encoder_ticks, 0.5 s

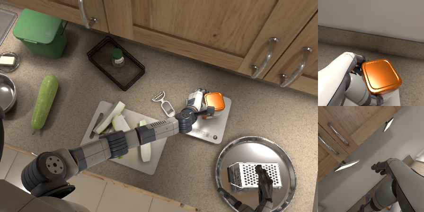R joints 29 26 -8 107 -98 53 -135, 499 -48 456, -1 99 -14, 99 3 13, 96, tips 15 -12 123, 21 106 124, 4 106 125, -13 107 122, -28 104 102. L joints 39 10 -21 44 156 42 -64, 659 261 109, 63 -21 -75, -32 -95 0, 68, tips 14 -4 124, 21 -87 125, 4 -86 125, -13 -83 121, -27 -84 109. Torso joints 818. Camera 231 -29 1281, 19 30 -93, 89 -46 4
2374,2347,1959,3265,934,2647,514,96,15,-12,123,21,106,124,4,106,125,-13,107,122,-28,104,102,2489,2167,1814,2546,3820,2526,1323,68,14,-4,124,21,-87,125,4,-86,125,-13,-83,121,-27,-84,109,818

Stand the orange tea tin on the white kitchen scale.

2375,2347,1959,3264,935,2647,512,96,15,-12,123,21,106,124,4,106,125,-13,107,122,-28,104,102,2501,2157,1812,2497,3796,2497,1351,53,16,-32,122,20,-70,124,4,-77,124,-12,-80,121,-27,-83,109,818
